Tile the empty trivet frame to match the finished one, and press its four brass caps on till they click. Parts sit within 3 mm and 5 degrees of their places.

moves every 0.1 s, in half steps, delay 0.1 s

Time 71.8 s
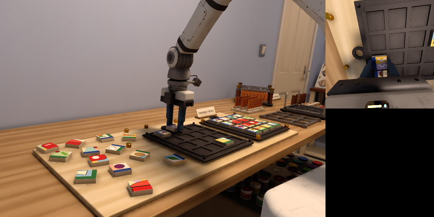C513 R510567461500600500568500427041e546444403

R501512498
R500506500500500500510
R500502500500500500504
hold
hold
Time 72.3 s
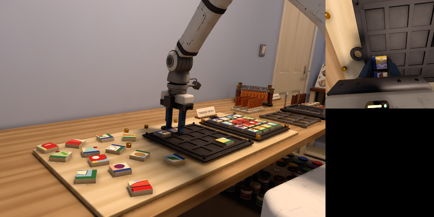C513 R510570461500600500568500427050e545445404

hold
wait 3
R500486500
R497474497
R477470481500494500500
R454476463500486500507
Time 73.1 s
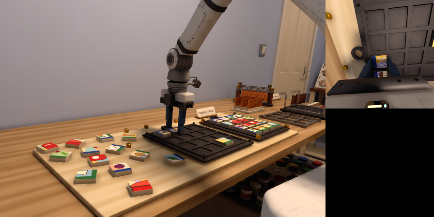C513 R510567461500600500568500427045e546444403

R422484439500476500500
R400490421500470500500
R387496410500466500500
R385498409500466500500
R385500409500466500500
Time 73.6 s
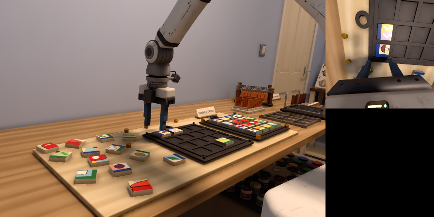C513 R490564446500600500582500442052e537442394

R388500408499466502500
R387500410499466502500
R387498410500466500500
R385498409500466500500
R387502410499468502500
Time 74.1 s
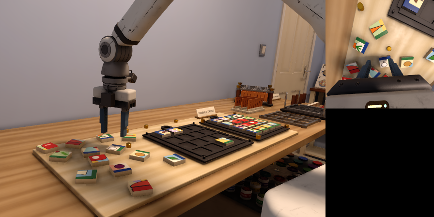C513 R462564423500600500595500469052e522446382

R399512418499470502500
R412522431500474500500
R437524451500480500500
R460522469499488502500
R484512486
